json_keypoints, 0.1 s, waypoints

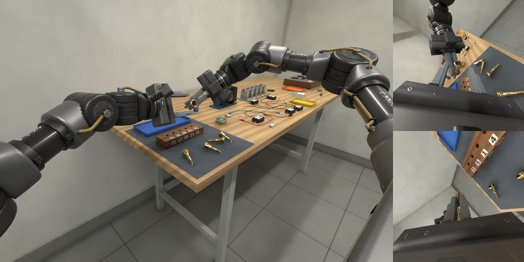R 658 -274 163, 30 76 -58, -44 -43 -79, 8. L 616 -227 185, 11 -98 -15, -45 8 -89, 46. Camera 131 129 373, 70 -58 -42, -63 -78 3
{"right": {"points": [621.6, -365.0, 233.0, 664.1, -268.5, 174.1, 651.9, -280.3, 152.4]}, "left": {"points": [602.3, -109.6, 202.6, 601.1, -224.7, 155.4, 630.9, -230.1, 214.1]}}

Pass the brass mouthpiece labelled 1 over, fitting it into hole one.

{"right": {"points": [621.7, -365.7, 232.7, 662.6, -270.7, 171.0, 653.7, -279.2, 155.2]}, "left": {"points": [603.6, -123.0, 200.5, 602.9, -238.0, 152.9, 632.9, -243.4, 211.5]}}
